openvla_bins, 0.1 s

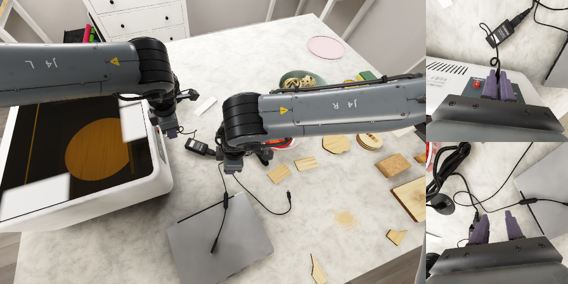R 54 76 548, 0 46 89, -1 89 -46, 36. L -136 -30 550, -5 49 87, 33 83 -45, 10. Base. Camera 655, 0 -45 -89

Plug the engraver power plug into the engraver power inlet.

128 128 128 128 128 128 98 123 134 134 128 127 130 16 128 128 128
